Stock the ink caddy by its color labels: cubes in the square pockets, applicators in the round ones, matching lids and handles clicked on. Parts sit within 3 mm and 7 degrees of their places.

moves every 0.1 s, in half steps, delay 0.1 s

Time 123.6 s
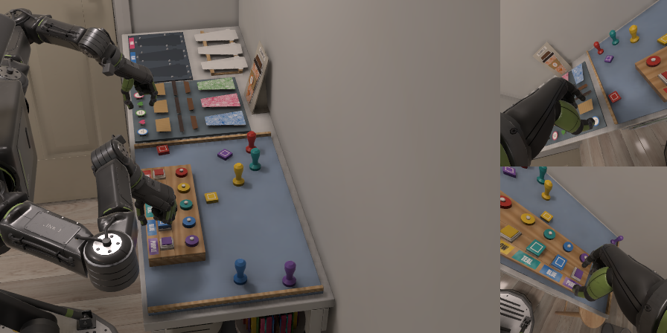C539 R450789552492600498599509514027t515518624i515576626m506543574r490540566l478539559e439742475 L431783663500600499404500472026t515482625i515424626m506457574r490460566l478461559e343742701

R511456406501504497500 L546582460
R508454405500504496500 L541574464
R506454404498504496500 L533562470
R500456406498506496500 L522544480
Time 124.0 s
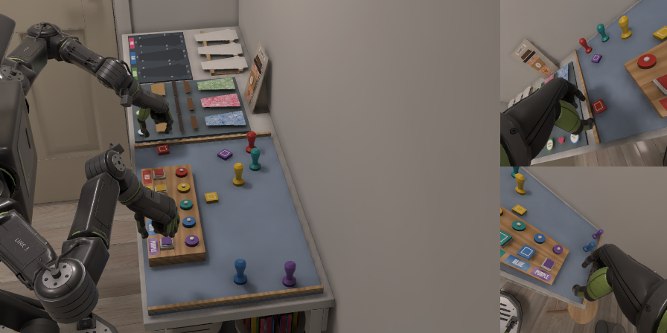C539 R453779531495600499599505511026t515518624i515576626m506543574r490540566l478539559e423739455 L441800655500600499404500471026t515482625i515424626m506457574r490460566l478461559e359753701

R496456406500506496500 L512526488
R491456406500504496500 L505514496
R487456405501504497500
R485456406501506497500 L500500500
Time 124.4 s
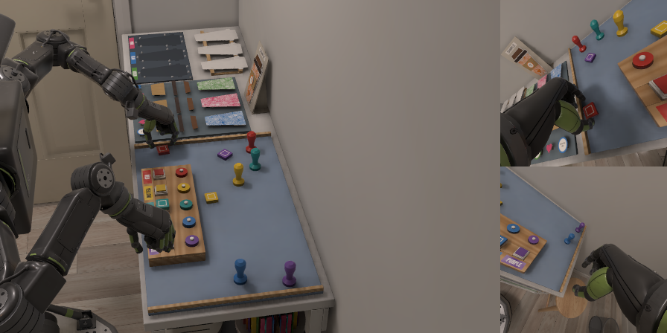C539 R453769510498600500600502507026t515518624i515576626m506543574r490540566l478539559e402740442 L443806653500600499404500471026t515482625i515424626m506457574r490460566l478461559e364757700

R482458410498506496500 L500498500
R482464418498504496500 L500498500500502500500
R481472432e436518489
R485482450499502498500e456516493
